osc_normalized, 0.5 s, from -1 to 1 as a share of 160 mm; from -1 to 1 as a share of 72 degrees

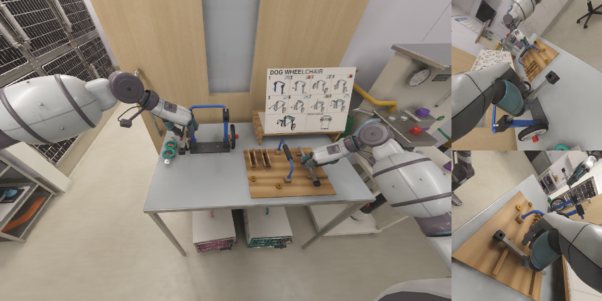R 570 -419 941, 33 0 -94, 1 100 0, 28, tips 22 34 153, 34 82 154, 9 82 154. L 629 132 1101, 30 -3 -95, 3 100 -2, 5, tips 24 -45 153, 27 -71 154, 11 -71 154. Head -3 47. Camera 120 -4 1537, 68 -3 -73, -5 -100 0

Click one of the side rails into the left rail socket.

[-0.001, 0.000, 0.000, 0.000, 0.000, 0.000, 0.53, 0.000, 0.000, 0.000, 0.000, 0.000, 0.000, 0.000, 0.000, 0.000, -0.056, -0.003, -0.003, 0.003, 0.003, -0.001, 1.00, 0.000, 0.000, 0.000, 0.000, 0.000, 0.000, 0.000, 0.000, 0.000, 0.000, 0.000]
